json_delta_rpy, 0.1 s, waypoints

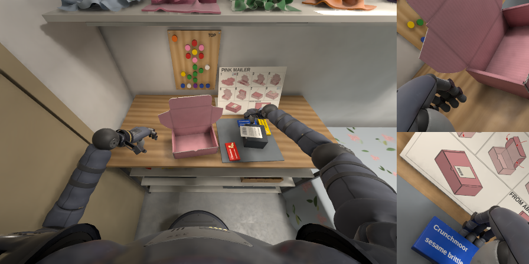R 697 -322 804, 0 0 -100, 100 10 0, 51, tips 16 14 124, 21 80 125, 4 79 125, -12 79 122, -28 77 109. L 465 234 908, 6 -3 -100, -91 42 -7, 62, tips 15 -8 124, 21 -86 125, 4 -85 125, -13 -86 122, -27 -88 110. Base. Head 0 53. Camera 125 0 1450, 61 0 -80, 0 -100 0

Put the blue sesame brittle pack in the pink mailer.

{"right": {"position": {"x": -0.5, "y": -0.2, "z": 0.3}, "rotation": {"roll": 0.0, "pitch": 0.5, "yaw": -0.5}, "grip": 0.37, "thumb": {"thumb_x": 0.6, "thumb_y": 14.9, "thumb_z": -2.0}, "index": {"index_x": 0.0, "index_y": -8.0, "index_z": -1.0}, "middle": {"middle_x": 0.0, "middle_y": -5.0, "middle_z": -1.0}, "ring": {"ring_x": 0.1, "ring_y": -1.3, "ring_z": -0.5}, "little": {"little_x": 0.0, "little_y": -0.4, "little_z": 0.1}}, "left": {"position": {"x": 0.5, "y": -0.1, "z": 0.1}, "thumb": {"thumb_x": 0.1, "thumb_y": -0.1, "thumb_z": 0.0}, "index": {"index_x": 0.0, "index_y": 0.2, "index_z": 0.0}, "middle": {"middle_x": 0.0, "middle_y": 0.2, "middle_z": 0.0}, "ring": {"ring_x": 0.0, "ring_y": -0.2, "ring_z": 0.0}, "little": {"little_x": -0.1, "little_y": 0.1, "little_z": 0.0}}, "base": {"forward": -0.2, "left": 0.0, "turn_left": 0.0}, "head": {"pan": 0.4, "tilt": -0.2}}
